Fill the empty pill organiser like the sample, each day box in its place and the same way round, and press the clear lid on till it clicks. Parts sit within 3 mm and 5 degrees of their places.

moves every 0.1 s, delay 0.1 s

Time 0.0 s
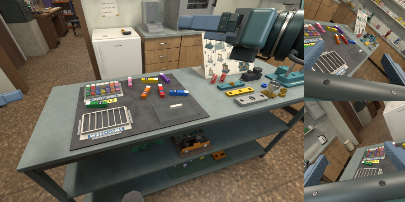C538 R522515332426508566565532569110e614566288 L413553326570507572568461438110e397601237

hold
B503498505
B510492518
B519485535
B528479550
B533475560
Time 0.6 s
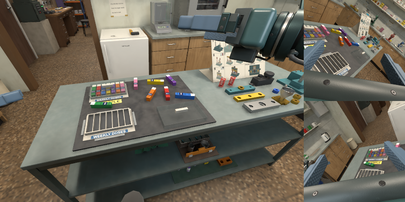C538 R522515332426508567565532569110e614566289 L413553326569506572568461438110e397601237

B536473564
B535474562
B530478554
B523483542
B514489527
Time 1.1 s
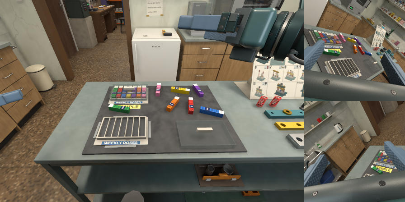C538 R522516332426508566565532569110e614566285 L413553326569507572568461438110e396601236

hold
hold
hold
hold
hold
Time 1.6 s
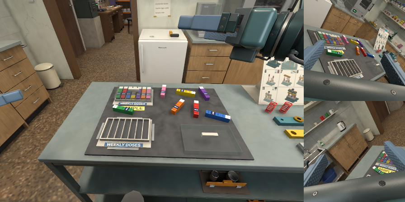C538 R522515332426508566565532569110e614566289 L413553326570506572568461438110e397601237

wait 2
R500502500 L500502500
R500508500e500508500 L500508500e500508500
R500516500e500516501 L500516500e500517500
R500523500e500522499 L500523500e500522500
R500526500e501525497 L500526500e502523498
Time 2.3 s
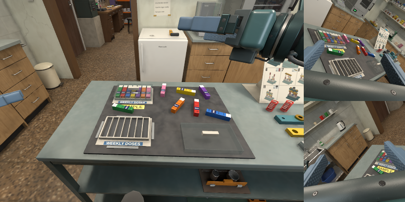C538 R522516332426508566565532569110e614566288 L413553326569507572568461438110e397601236

R500524500e501524497 L500525500e502522498
R500520500e500520500 L500520500e500520500
R500519500e500519501 L500519500e499520501
R500520500e500520501 L500520500e499520501
R500521500e500521500 L500521500e500520500
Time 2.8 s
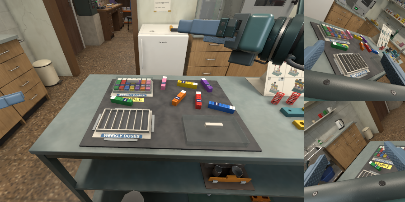C538 R522517332426508566565532569110e614567287 L413554326569506572568461438110e398601236

R500518500e499519501 L500518500e499519501
R500512500e498514505 L500512500e497516503
hold
hold
hold
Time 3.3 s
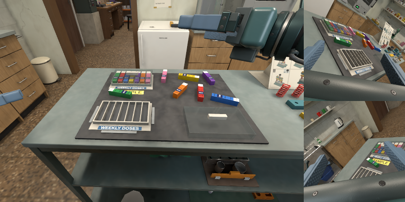C538 R522515332426508566565532569110e614566289 L413552326569507572568461438110e397600237

hold
hold
Re504496497
Re514485490 L500500500
Re521475484
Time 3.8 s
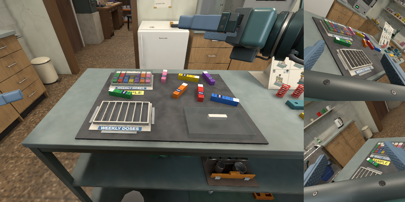C538 R522515332426508566565532569110e614565288 L413553326570507572568461438110e397601237

Re520471482
Re518472482
Re514474484
R500500500e511475486
Re510479487
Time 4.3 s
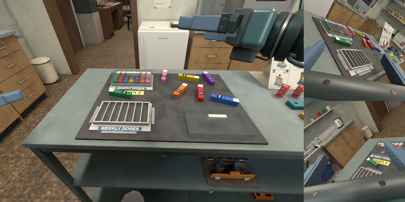C538 R522516332426508567565532569110e625551279 L413553326570507572568461438110e397601237

Re507482489
Re505483491
Re505485492
hold
Re502495496 Le500500501
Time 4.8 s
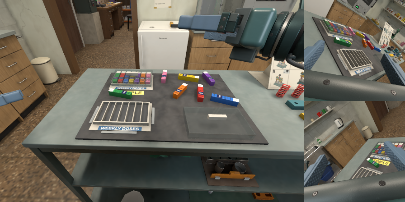C538 R522516332426508567565532569110e628541274 L413553326570507572568461438110e397601237

hold
hold
R500500500
hold
R499503504500501498460
R498510513498503494460
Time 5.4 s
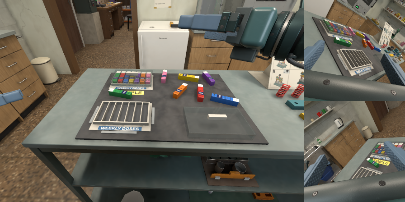C538 R522516333426508567565532569110e629539273 L413553326569507572568461438110e397601237

R498518523496506490460
R498523530495508487460
R497526534494509486460
R497527536493510486466
R497528537493510487500e477498531
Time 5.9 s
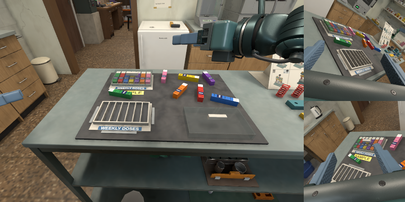C538 R520527347439529574579521557068e622541286 L413553326569507572568461438110e397601237

R497529539492511487500e476496530
R497530540492512488500
R497531542492513489500
R497532543492513491500
R497532543492513493500
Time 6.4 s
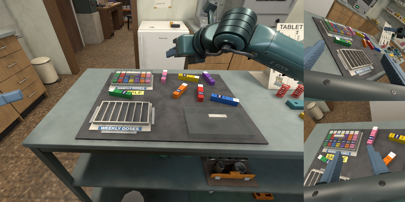C538 R518544370466552578593508536048e606540302 L413553326569507572568461438110e397601237

R497532543493514494500
R497532544495514495500
R496532544496514496500
R496531544497515498500e462504515
R496530543498515499500
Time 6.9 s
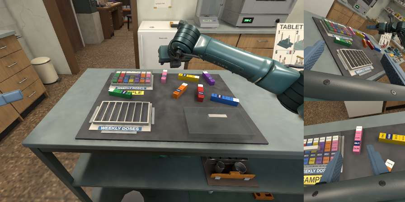C538 R516562394492563577600500510048e586543314 L413553326569507572568461438110e397601237

R497528541499514500500
R496525537500512501500
R497520529501510501500
R498514520501507501500
R499507510
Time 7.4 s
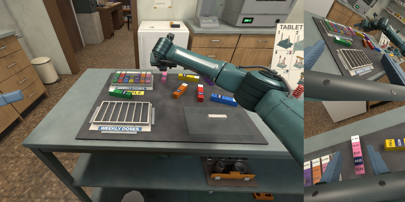C538 R514575413511565576599499487048e563545319 L413553326569507572568461438110e397601237

hold
hold
R502508505500500500493
R504517509
R504521509500501500493
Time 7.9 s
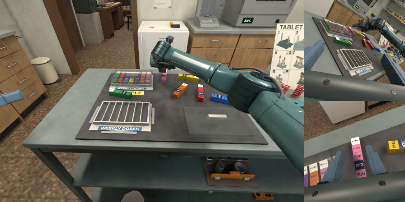C538 R514579416512564576599500485041e559546320 L413553326569507572568461438110e397601237

R503519507
R501516504
R500512501
R500507500
hold
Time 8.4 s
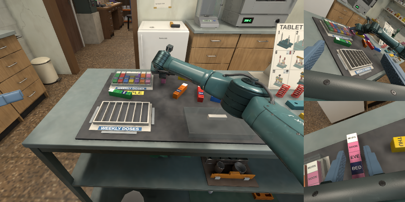C538 R515587419512564576599500484035e556550319 L413553326569507572568461438110e397601237

hold
R500500500500500500493
hold
R500500500500500500493
R500500500500500500493
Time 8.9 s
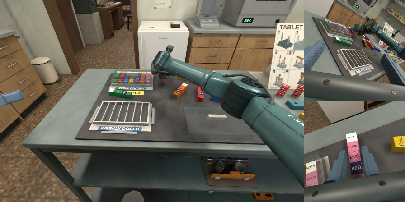C538 R515588419512564576599500484025e556551319 L413553326570507572568461438110e397601237

R500500500500500500493
R500500500500500500493
hold
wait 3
R500485500
R499470498
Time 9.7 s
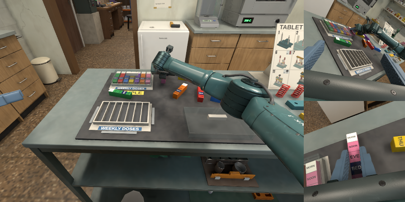C538 R515587419512564576599500484021e556551319 L413553326570507572568461438110e397601237

R497464489500499500500
R493468478500498500500
R489480466500498500500
R485493456500498500500
R484501452500498500500
